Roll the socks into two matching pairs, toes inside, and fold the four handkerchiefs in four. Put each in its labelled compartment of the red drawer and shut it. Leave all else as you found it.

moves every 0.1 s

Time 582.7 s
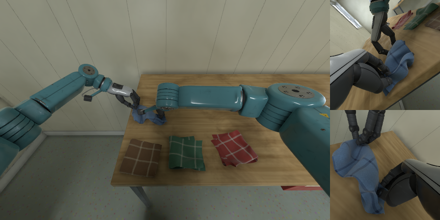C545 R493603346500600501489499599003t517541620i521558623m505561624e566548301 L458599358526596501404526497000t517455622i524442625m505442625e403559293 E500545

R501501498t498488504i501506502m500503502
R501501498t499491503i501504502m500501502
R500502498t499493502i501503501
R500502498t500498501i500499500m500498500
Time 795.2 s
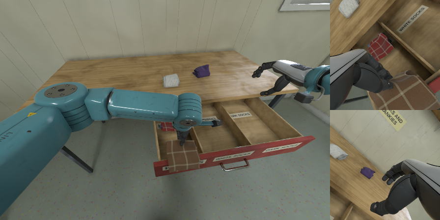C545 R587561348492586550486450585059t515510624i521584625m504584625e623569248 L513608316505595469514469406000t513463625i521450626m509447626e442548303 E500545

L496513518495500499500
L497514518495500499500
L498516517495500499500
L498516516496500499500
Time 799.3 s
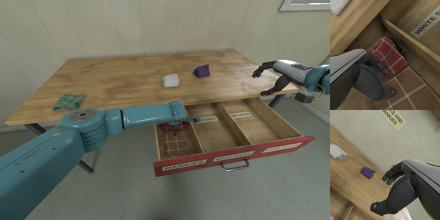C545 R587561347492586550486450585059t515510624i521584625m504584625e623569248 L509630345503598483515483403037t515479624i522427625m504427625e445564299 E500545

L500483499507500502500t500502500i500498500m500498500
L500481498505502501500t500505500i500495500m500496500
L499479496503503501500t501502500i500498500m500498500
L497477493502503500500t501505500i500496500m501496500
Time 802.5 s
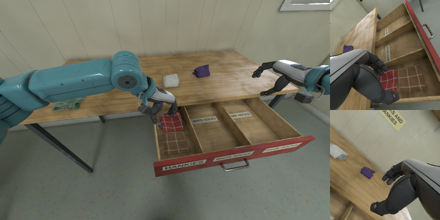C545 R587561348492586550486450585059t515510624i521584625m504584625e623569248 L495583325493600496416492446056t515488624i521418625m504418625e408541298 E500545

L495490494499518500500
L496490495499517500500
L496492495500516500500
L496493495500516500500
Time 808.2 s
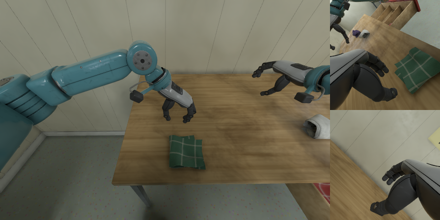C545 R587561347492587550486450585059t515510624i521584625m504584625e623569248 L509578319496600503400495508041t515480624i521424625m504423625e419542301 E500545

L532508496503511497500t500501500i500502500m500503500
L529510497503511497500t500495499i500504500m500503500e525506504
L526512497503511497500t500504501i500499501m500500501e522507502
L523513497503512496500t500499500i500501500e520509501
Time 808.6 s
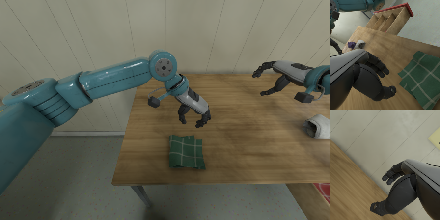C545 R587561348492586550486450585059t515510624i521584625m504584625e623569248 L521582318501600507403499525034t515476624i521428625m504426625e430545303 E500545

L519515497502512496500t501487498i500509499m500505499
L515516498502511497500t500497501i500504500m500505500
L511516499503511497500m500505500
L507516499503511497500i500500501m500504501
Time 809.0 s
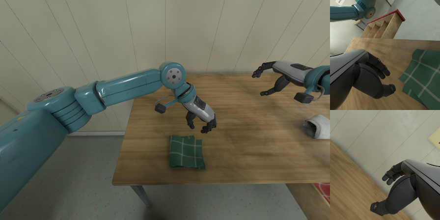C545 R587561348492587550486450585059t515510624i521584625m504584625e623569248 L527589317507599510409502541025t515472624i521433625m504431625e436550303 E500545

L503518499502508498500t500495499i500504500m500502500
L501519500501505499500t501487497i500509498m500503499
L500521500t500501500i500499500m500501500
L500522500i500497501
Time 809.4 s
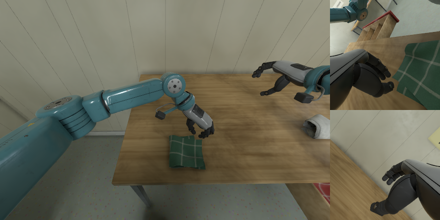C545 R587561348492586550486450585059t515510624i521584625m504584625e623569248 L528597317509599511412503547017t516467623i521437625m504434625e437556302 E500545

L500514500
L500505500
hold
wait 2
L500502500
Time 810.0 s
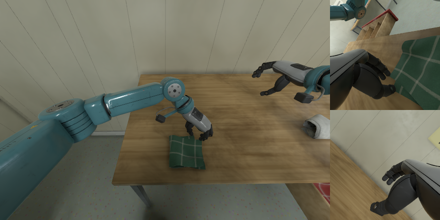C545 R587561348492586550486450585059t515510624i521584625m504584625e623569248 L528600317509599511412503547024t515472624i521434626m504433625e437558301 E500545

L500504500
L500506500
L500506499
L500506499
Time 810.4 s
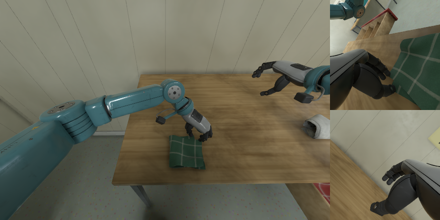C545 R587561348492586550486450585059t515510624i521584625m504584625e623569248 L528602317509599511412503547024t515472624i521434626m504433625e437559301 E500545

L500505500500499500500
hold
L500502500t500499500i500501500
Lt500494499i500504499m500502499
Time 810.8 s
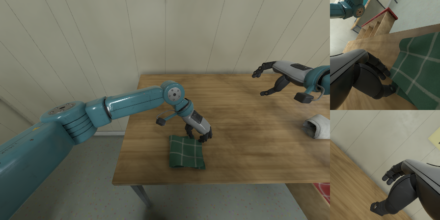C545 R587561348492586550486450585059t515510624i521584625m504584625e623569248 L528603317509599511411503546024t515473624i521435626m504433625e437560301 E500545

L499502501500500499500t501488498i500508498m500504499
L498502501t502480494i499513496m500507498
L497502501t503473489i499517493m500510496
L498501501499499500500t503475488i499517493m500510496
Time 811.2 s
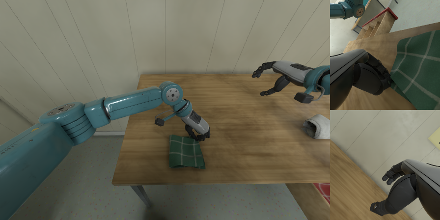C545 R587561348492587550486450585059t515510624i521584625m504584625e623569248 L527604317510599511411504546000t516453619i520446622m504443622e436560300 E500545

L498500501t501489495i500509497m500505499
L498500501500499499500t501498500i500505499m500499502
L498500501t501501501i500504499
L498500501500499499500t500511505i500496502m500497503
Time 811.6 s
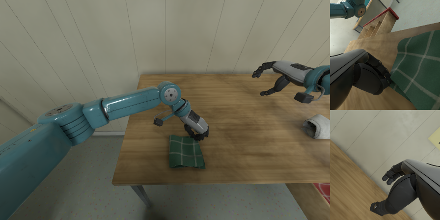C545 R587561348492586550486450585059t515510624i521584625m504584625e623569248 L527603317511599510411505545000t515455620i520445623m504443623e435561300 E500545

L498500502499499499500t500506503i500497501m500497501
L498500502499499499500t502493498i500505498m500502499
L498501501499499499500t500502501i501501501m500502500
Lt501494498i500504499m500502500
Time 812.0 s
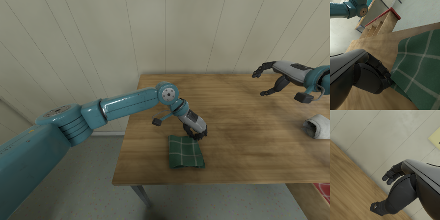C545 R587561348492586550486450585059t515510624i521584625m504584625e623569248 L526603318512599509410507543000t516458622i521445624m504444624e434561300 E500545

Lt502484493i499510496m500505498
Lt503475488i499515492m500508496
Lt503481491i499513494m500506497
Lt503485493i499512495m500504499
Lt503488495i499511496m500503500
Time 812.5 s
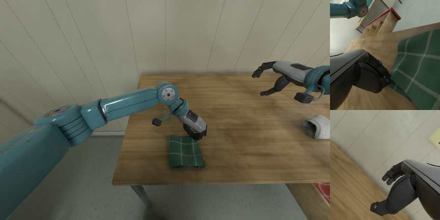C545 R587561348492586550486450585059t515510624i521584625m504584625e623569248 L526603318512599509410507543000t514453621i520446624m504447623e434562300 E500545

Lt501508503i501497501m500496502
L500500501500502500500t501506503
L499500501501505501500t501507502
L499499501501508501500t500508501i500496501m500495501e506494502
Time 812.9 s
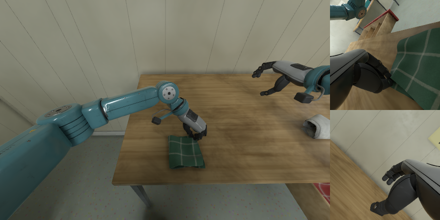C545 R587561348492586550486450585059t515510624i521584625m504584625e623569248 L526603318512599509412506548001t515459623i521443625m504444625e435561300 E500545

L498498502501508501500t500509501i500495501m500495501
L498497502501506501500t500508501
L498495502501504501500t500507500i500495500m500496500
L499493502500504501500t500504500i500497500
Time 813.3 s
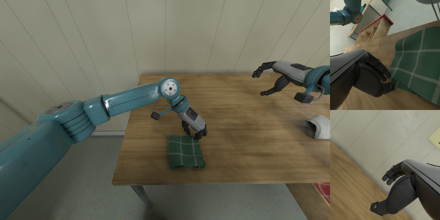C545 R587561348492586550486450585059t515510624i521584625m504584625e623569248 L525601319512599509417505555016t515469624i521438625m504438625e436559301 E500545

L499491502500503501500t500504500i500496500m500496500
L498489501500501502500t500503500i500497500m500496500
L496486499500496503500t500506500i500495500m500494500
L494484497499492505500t500504500i500497500m500497500
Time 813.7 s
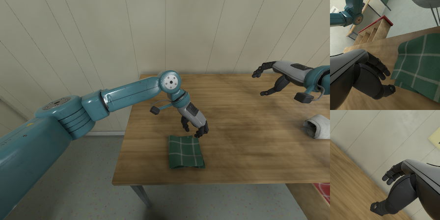C545 R587561348492586550486450585059t515510624i521584625m504584625e623569248 L523596319508599509415502553026t515474624i521433625m504432625e437556302 E500545

L492483496498489506500t500508500i500493500m500493500
L490484496498487506500t500503500i500497500m500497500
L486487496498486505500t500507500i500493500m500493500
L482491496497485504500t500503500i500497500m500497500
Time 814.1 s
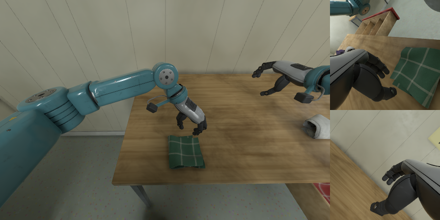C545 R587561348492586550486450585059t515510624i521584625m504584625e623569248 L518590317498600507407496536038t515480624i521427625m504426625e432550302 E500545

L479493496497484503500t500507500i500493500m500494500
L477494496498485502500t501503500i500497500m500498500e473491498
L476495496498486502500t501506500i500494500m500495500e473490496
L476497496497486503500t500503500i500498500m500497500
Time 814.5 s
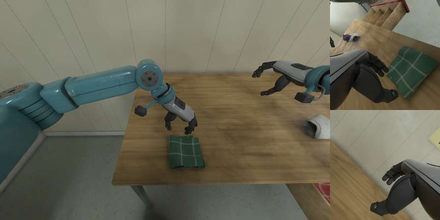C545 R587561348492586550486450585059t515510624i521584625m504584625e623570248 L508588315494600503401493514049t515485624i521421625m504421625e421547301 E500545

L477498497498488502500t500505500i500496500m500495500
L481499498498491502500t500503500
L490500499499495501500
L497500500
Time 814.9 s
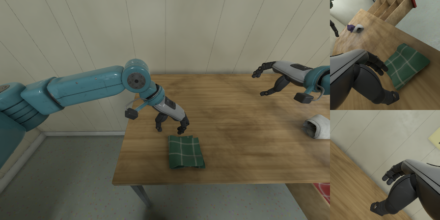C545 R587561348492586550486450585059t515510624i521584625m504584625e623570248 L501588315492600500400492503056t515488624i521418625m504418625e413546299 E500545

hold
L500500500
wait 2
L501500499
hold
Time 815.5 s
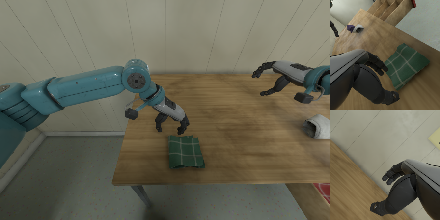C545 R587561348492586550486450585059t515510624i521584625m504584625e623570248 L501588314491600500400491503056t515489624i521418625m504418625e413546299 E500545

hold
hold
L500501492
L500502484500499500500
L499503480
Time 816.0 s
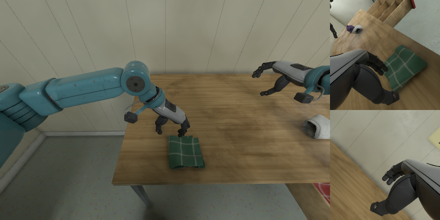C545 R587561348492586550486450585059t515510624i521584625m504584625e623570248 L502588311492600500400492503056t515489624i521418625m504418625e412546299 E500545

L499505480500499500500
L499507483500498500500
L500508487
L500510492499499500500
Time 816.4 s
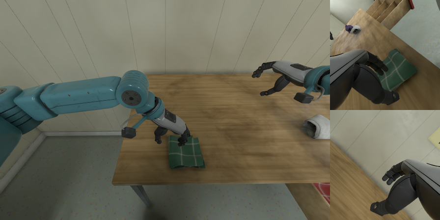C545 R587561348492586550486450585059t515510624i521584625m504584625e623570248 L501591304492600501400492501056t515489624i521418625m504418625e410547298 E500545

L500512496
L500513498
L500513500
L500512500
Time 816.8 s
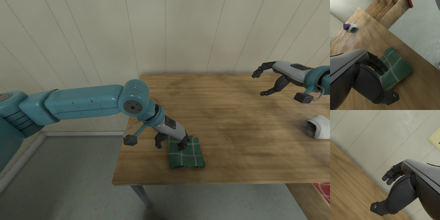C545 R587561348492586550486450585059t515510624i521584625m504584625e623570248 L501596303491600500400491500056t515489624i521418625m504418625e410550298 E500545

L500510500
L499509500e499501500
L499509500
L500509500
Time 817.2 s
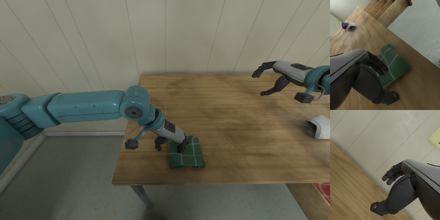C545 R587561347492587550486450585059t515510624i521584625m504584625e623569248 L501600302491600500400491500056t515489624i521418625m504418625e410552298 E500545

L500508500
L500506500
L499502500
L494501500
